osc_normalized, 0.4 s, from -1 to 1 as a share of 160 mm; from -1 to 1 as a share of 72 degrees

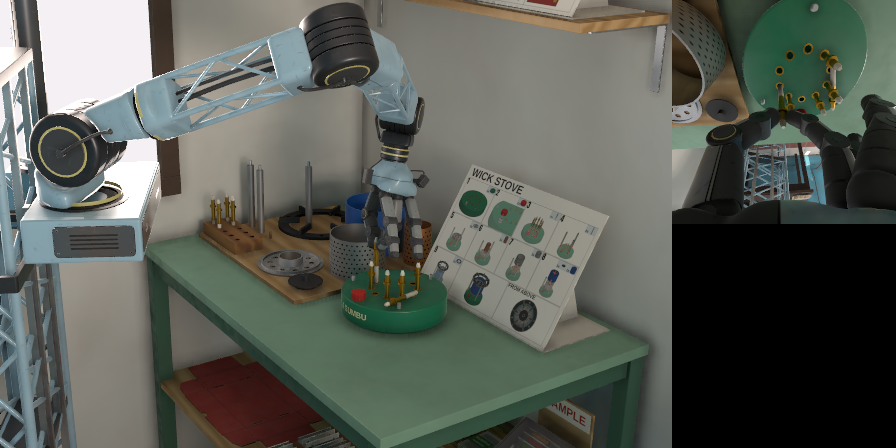R 633 241 956, -18 -17 -97, 43 -90 8, 6, tips 0 -17 176, 30 106 171, 0 12 178, -30 107 171. Base. Camera 386 -1726 1717, 7 94 -34, 100 -8 1

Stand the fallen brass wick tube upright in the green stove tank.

[0.000, 0.001, -0.133, 0.000, 0.000, 0.000, 1.00, 0.000, 0.000, 0.000, 0.000, 0.007, 0.001, 0.000, 0.000, 0.000, 0.000, 0.007, -0.007, 0.000, 0.000, 0.000]
